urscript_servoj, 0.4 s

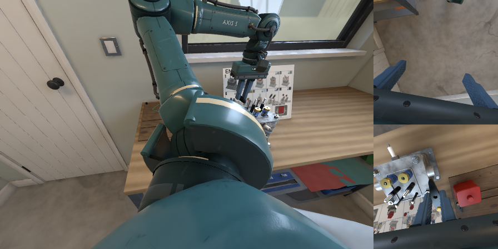R joints 134 39 53 111 -122 -84 -88, -62 -560 229, 1 -1 -100, 94 33 0, 16. L joints 114 18 -99 80 -67 93 -119, 488 53 224, 0 0 -100, 0 100 0, 110. Torso joints 366. Base. Head -77 40. Camera 48 -83 454, 17 -75 -64, -98 -22 0
servoj([2.3305, 0.6757, 0.9274, 1.9415, -2.1262, -1.4625, -1.5415]) # right
rq_move(217) # right
servoj([1.9881, 0.3120, -1.7272, 1.3969, -1.1760, 1.6178, -2.0781]) # left
rq_move(0) # left
set_torso([0.366])
set_base([0.000, 0.000, 0.0000])
set_head([-1.3508, 0.6967])

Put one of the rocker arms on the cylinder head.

servoj([2.4858, 0.8022, 0.7587, 1.8144, -2.1437, -1.4814, -1.6598]) # right
rq_move(255) # right
set_base([0.000, 0.000, -0.0003])
set_head([-1.3479, 0.6965])
